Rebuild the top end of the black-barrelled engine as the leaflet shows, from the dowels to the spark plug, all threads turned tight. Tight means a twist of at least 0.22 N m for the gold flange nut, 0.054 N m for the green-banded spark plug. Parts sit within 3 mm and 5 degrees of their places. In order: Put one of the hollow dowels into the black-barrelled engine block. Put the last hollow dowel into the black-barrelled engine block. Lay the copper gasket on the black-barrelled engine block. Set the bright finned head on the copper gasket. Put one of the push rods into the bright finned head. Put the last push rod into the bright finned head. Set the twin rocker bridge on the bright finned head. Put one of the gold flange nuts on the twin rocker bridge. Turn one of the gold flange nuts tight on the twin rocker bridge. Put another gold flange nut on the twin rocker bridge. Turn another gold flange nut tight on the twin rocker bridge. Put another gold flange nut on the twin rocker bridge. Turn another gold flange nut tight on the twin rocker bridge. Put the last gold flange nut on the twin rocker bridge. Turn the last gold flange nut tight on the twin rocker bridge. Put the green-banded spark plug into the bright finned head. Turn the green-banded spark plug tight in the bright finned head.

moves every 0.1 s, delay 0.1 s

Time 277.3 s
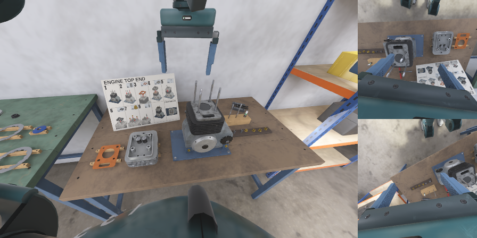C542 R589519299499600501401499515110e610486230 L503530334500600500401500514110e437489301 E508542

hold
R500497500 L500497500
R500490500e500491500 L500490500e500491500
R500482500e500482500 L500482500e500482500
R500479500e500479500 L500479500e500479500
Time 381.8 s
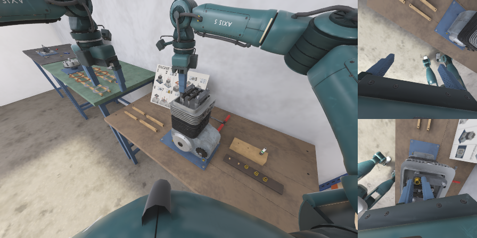C543 R503559355499600499517501599021e565513313 L438551347500600500594500465110e400501282 E493543

R500501500500441500500
R500500500500440500500
R500500500500441500500
R500500500500441500500
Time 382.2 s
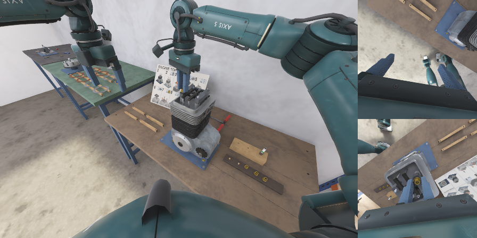C543 R504559355499600500434500575021e565516314 L438551347500600500594500465110e400501282 E493543

R500501501500442500500
R500500501500441500500
R500500500500440500500e500503501
R500500500500441500500
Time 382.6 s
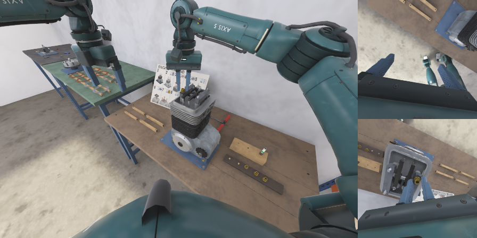C543 R504559355499600500400499495021e565519315 L438551347500600500594500465110e400501282 E493543

R500500500500451500487
R500500500500473500500
hold
hold
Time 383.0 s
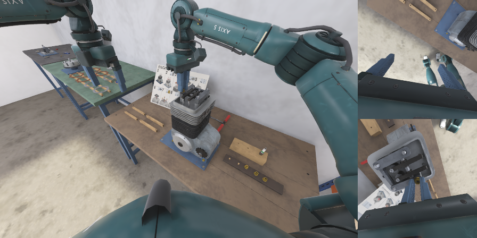C543 R503559355498600499426498433012e565520316 L438551347500600500594500465110e400501282 E493543

hold
R501500501500501500496
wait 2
R501500501500525500500
R501500500500550500500
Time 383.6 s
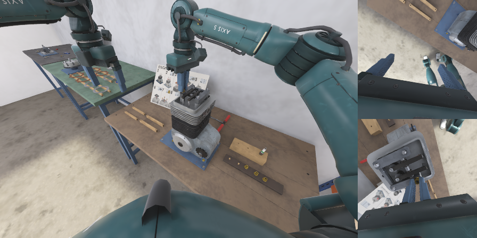C543 R503559355498600499426498433011e565520316 L438551347500600500594500465110e400501282 E493543

R501500500500558499500e500493498
R501500500500560499500
R501500500500560500500
R500500500500559500500
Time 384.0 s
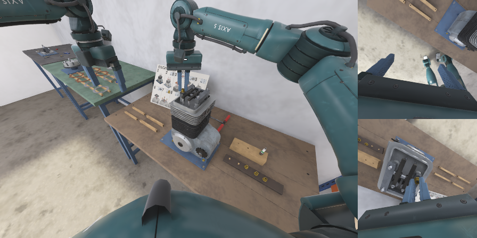C543 R504559355499600499400499508011e565518315 L438551347500600500594500465110e400501282 E493543

R500500500500559500500
R500500500500559500500e501492497
R500500500500559500500
R500500500500559500500
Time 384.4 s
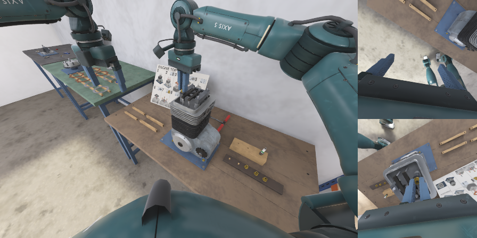C543 R504559355499600499444500583011e565516314 L438551347500600500594500465110e400501282 E493543

R499500500500559500500
R499500500500559500500
R499500500500559500500e498491497
R499500500500558500500
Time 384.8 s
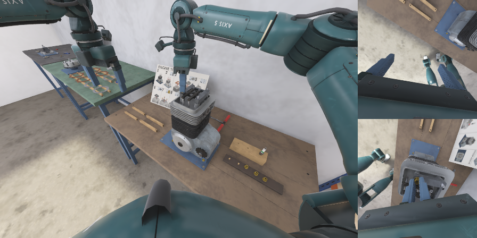C543 R504559355499600500530501595011e565513313 L438551347500600500594500465110e400501282 E493543

R499500501500559500500
R499500501500559500500
R499500501500559500500
R499500501500560500500
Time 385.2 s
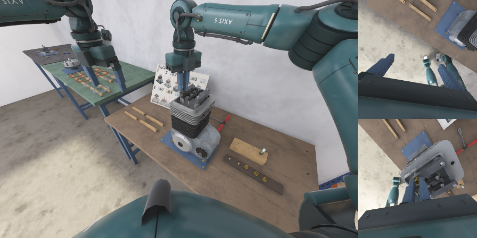C543 R503559355499600499593502537011e565510312 L438551347500600500594500465110e400501282 E493543

R499500501500559500500e497489496
R500500501500558500500
R500500501500558499500
R500500501500559499500
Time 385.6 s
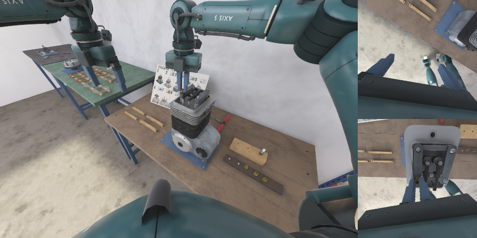C543 R503559355498600499586501450011e564506311 L438551347500600500594500465110e400501282 E493543

R500500501500560499500
R501500501500555500510
R501500501500533500500
R501500501500512499500
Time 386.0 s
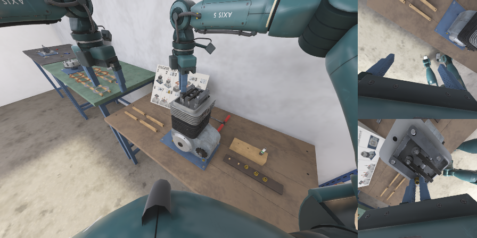C543 R503559355498600499518500402011e563503309 L438551347500600500594500465110e400501282 E493543

hold
R500500500500496500500
R500500500500475501500
R500501500500453500500e502505502
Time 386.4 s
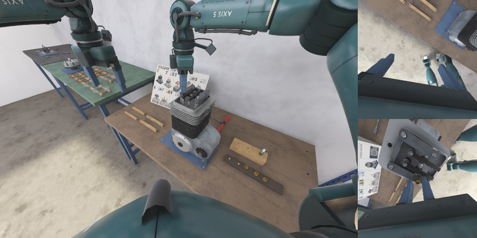C543 R504559355499600499509500400021e562502309 L438551347500600500594500465110e400501282 E493543

R500500500500443500500
R499499500500441500500
R499500500500441501500
R500501500500441501500
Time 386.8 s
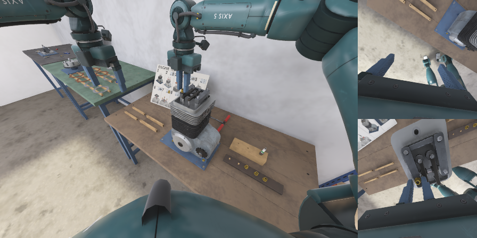C543 R503559355499600499578501437021e563505310 L438551347500600500594500465110e400501282 E493543

R500500500500441500500
R500500499500441500500
R500500499500441500500
R501500500500441500500e502504501
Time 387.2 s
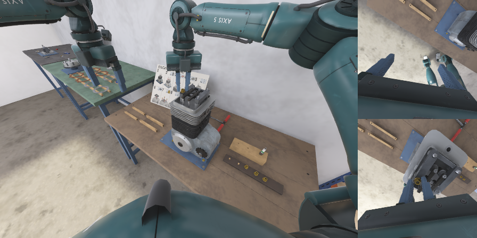C543 R503559355499600499598501521021e564510312 L438551347500600500594500465110e400501282 E493543

R500500500500441501500
R499500500500441501500
R500500500500440500500
R500500500500441500500
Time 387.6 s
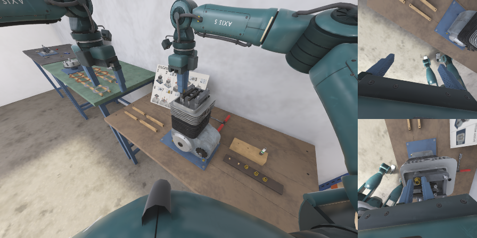C543 R503559355498600499545501590021e565512313 L438551347500600500594500465110e400501282 E493543

R500500500500442500500
R501500500500442500500
R500500500500441501500
R500500500500441501500e501503501
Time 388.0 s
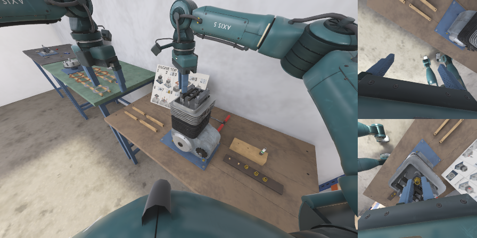C543 R504559355499600499458500591021e565516314 L438551347500600500594500465110e400501282 E493543

R501501500501441500500
R500500501501441500500
R500500501500440500500
R500500500500441500500
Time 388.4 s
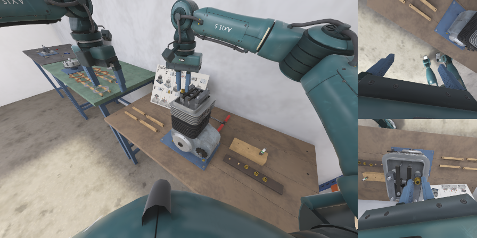C543 R504559355498600500403498524021e566518315 L438551347500600500594500465110e400501282 E493543

R500500500500441500500
R500500500500445500487
R499500500500466500500
hold
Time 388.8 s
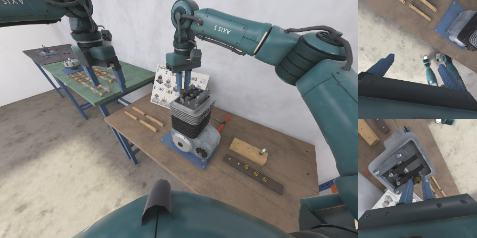C543 R504559355498600499419498441020e565520316 L438551347500600500594500465110e400501282 E493543

hold
R501500501501504500500
R501500501500525499496
R501500500500547499500e500493498
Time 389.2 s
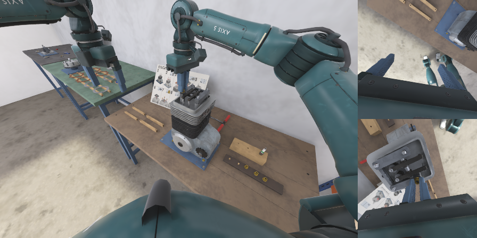C543 R503559355498600499424498435011e565521316 L438551347500600500594500465110e400501282 E493543

R501500500500558500500
R501500500500559500500
R500500500500559500500
R500500500500559500500
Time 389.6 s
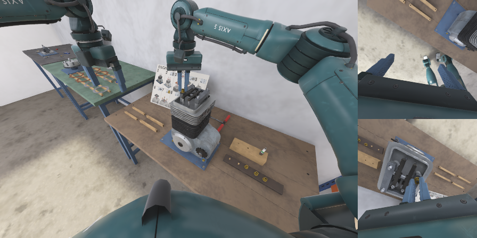C543 R504559355499600499400499508011e566518315 L438551347500600500594500465110e400501282 E493543

R500500500500559500500
R500500500500559500500e501492497
R500500500500559500500
R499500500500559500500
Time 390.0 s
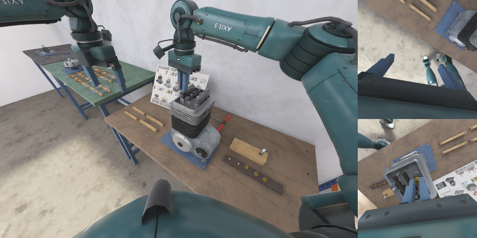C543 R504559355498600500444499583011e566516314 L438551347500600500594500465110e400501282 E493543

R499500500500558500500
R499500500500559500500
R499500500500560500500e498491497
R499500500500559500500
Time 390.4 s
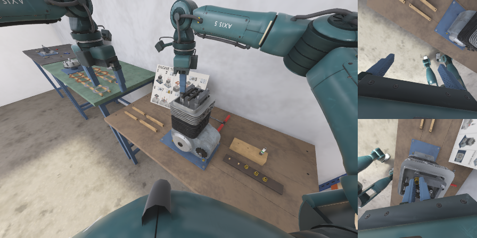C543 R504559355499600500529501596011e565514314 L438551347500600500594500465110e400501282 E493543

R499500501500559500500
R499500501500559500500
R499500501500559500500
R499500501500559500500
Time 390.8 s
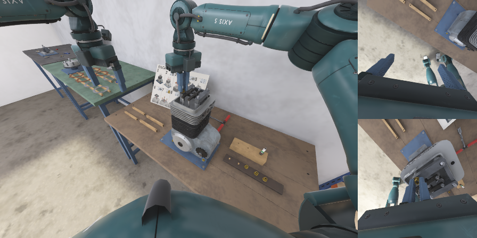C543 R504559355499600499593501537011e565510312 L438551347500600500594500465110e400501282 E493543

R499500501500559500500e497489496
R500500501500559500500
R500500501500559500500
R500500501500559499500
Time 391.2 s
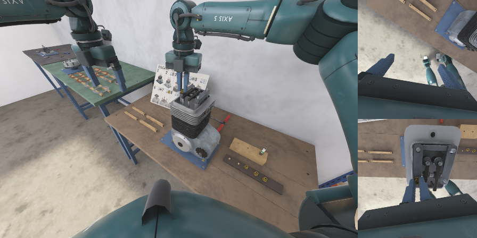C543 R503559355498600499587501450011e564506311 L438551347500600500594500465110e400501282 E493543

R500500501500560499500
R501500501500554499510
R501500501500534500500
R500500501500512500500
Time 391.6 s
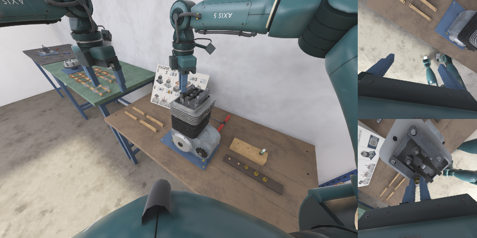C543 R504559355499600499518500402016e563503309 L438551347500600500594500465110e400501282 E493543

hold
hold
R500500500500500500500
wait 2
R500500500500475500500
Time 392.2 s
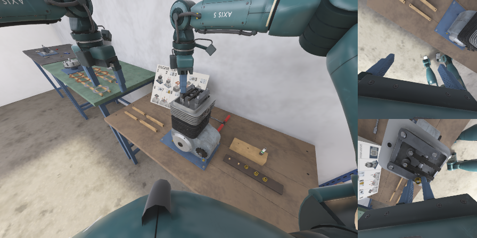C543 R503559356499600499507500400021e562503309 L438551347500600500594500465110e400501282 E493543

R500500500500450500500e502506502
R500500500500442500500
R500500499500441500500
R500500500500441501500
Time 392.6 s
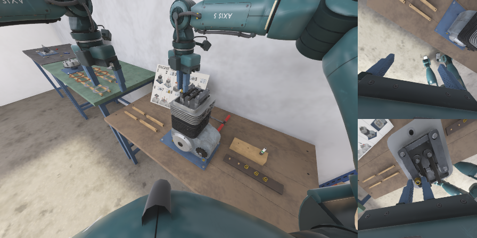C543 R503559355499600499570500429021e563504310 L438551347500600500594500465110e400501282 E493543

R500500500500441501500
R500500500500442500500
R500500500500441500500
R500500500500442500500e501505502
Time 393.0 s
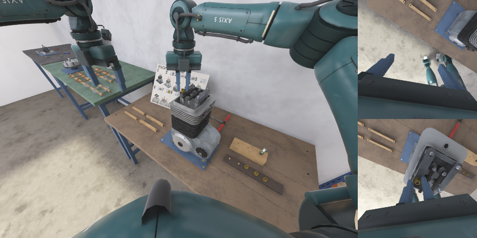C543 R503559355499600499599501510021e564509312 L438551347500600500594500465110e400501282 E493543

R500500500500442500500
R500500499500441501500
R500501500500441501500
R500500500501441500500
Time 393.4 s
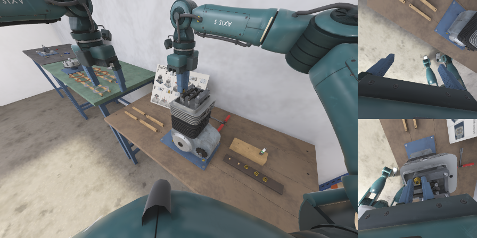C543 R504559355498600499554502584021e565512313 L438551347500600500594500465110e400501282 E493543

R500500500500441500500
R500500500500441500500
R500501500500441500500e501503501
R500500500500441500500
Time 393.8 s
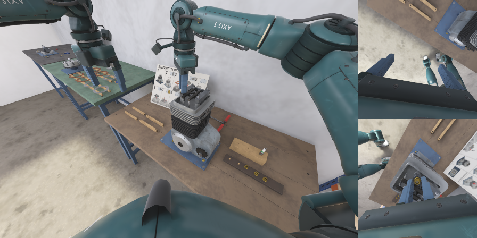C543 R504559355499600499469500595021e565515314 L438551347500600500594500465110e400501282 E493543

R500499500500441500500
R500500500500440500500
R501501500500441500500
R500500500500442500500
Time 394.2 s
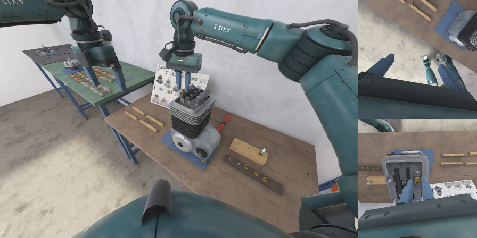C543 R504560355499600499406499534021e565518315 L438551347500600500594500465110e400501282 E493543

R500500501500442500500
R500500501500441500500
R500500500500445500487
R500500500500466500500
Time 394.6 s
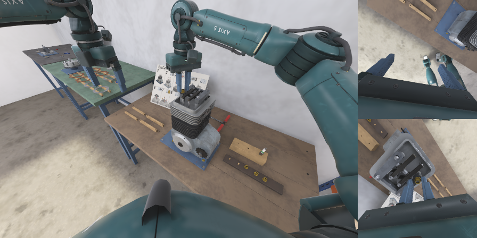C543 R504560355499600499414498449021e565520316 L438551347500600500594500465110e400501282 E493543

R499500500500488500500
hold
R501500501500505500500
R501500501500526500496e500495499
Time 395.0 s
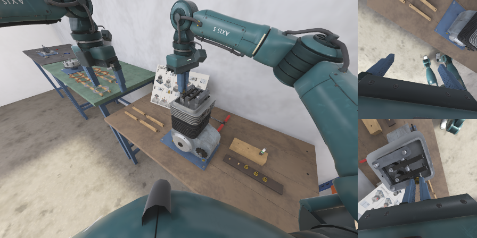C543 R503560355499600499426498433011e565521316 L438551347500600500594500465110e400501282 E493543

R501500500500547500500
R501500500500558500500
R501500500500560499500
R500500500500559499500
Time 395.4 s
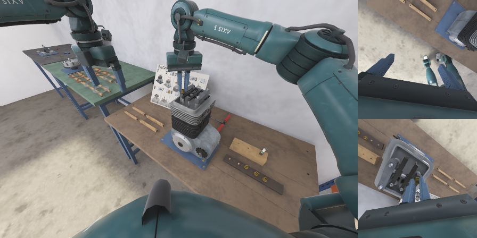C543 R504560355498600499400498497011e566519315 L438551347500600500594500465110e400501282 E493543

R500500500500559500500e500492498
R500500500500558500500
R500500500500559500500
R500500500500558500500
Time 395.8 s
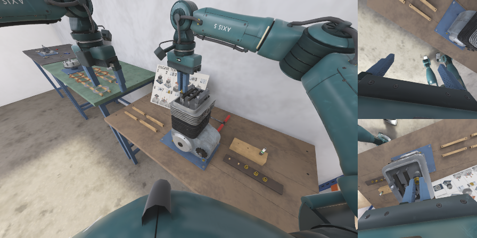C543 R504560355499600499435500576011e565517315 L438551347500600500594500465110e400501282 E493543

R500500500500559500500
R499500500500559500500
R499500500500560500500e499491497
R499500500500559500500
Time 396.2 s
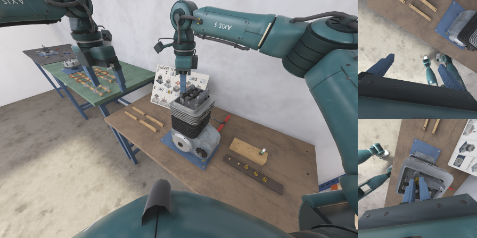C543 R504560355499600499519501598011e565515314 L438551347500600500594500465110e400501282 E493543

R499500500500559500500
R499500501500559500500
R499500501500558500500
R499500501500558500500
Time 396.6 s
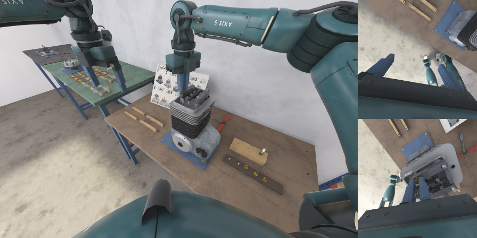C543 R504560355498600499589502546011e565511313 L438551347500600500594500465110e400501282 E493543

R499500501500559500500e497490496
R499500501500559499500
R500500501500559499500
R500500501500559500500
